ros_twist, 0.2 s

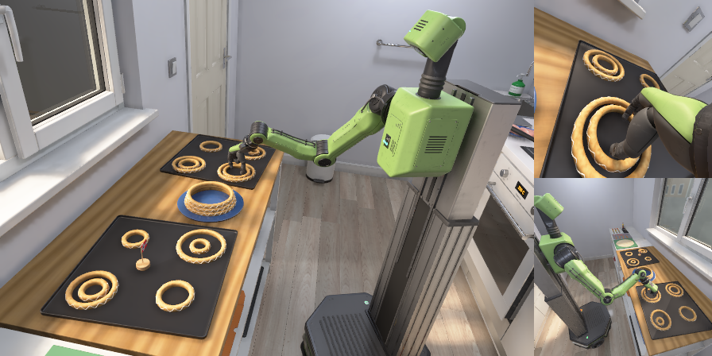R 547 -417 24, -1 1 -100, 58 -81 -1, 33, tips 15 14 124, 15 80 125, 6 43 74, -10 40 66. Base. Camera 691 932 758, -18 -85 -49, -98 16 7

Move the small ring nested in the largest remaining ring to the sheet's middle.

twist: {linear: {x: 0.004, y: -0.003, z: -0.025}, angular: {x: -0.01, y: 0.01, z: 0.04}}
gripper: {position: 0.033}
thumb: {thumb_x: 0.000, thumb_y: 0.000, thumb_z: 0.000}
index: {index_x: 0.000, index_y: 0.000, index_z: 0.000}
middle: {middle_x: 0.000, middle_y: 0.000, middle_z: 0.000}
ring: {ring_x: 0.000, ring_y: 0.000, ring_z: 0.000}
cmd_vel: {linear: {x: 0.000, y: 0.000}, angular: {z: 0.00}}
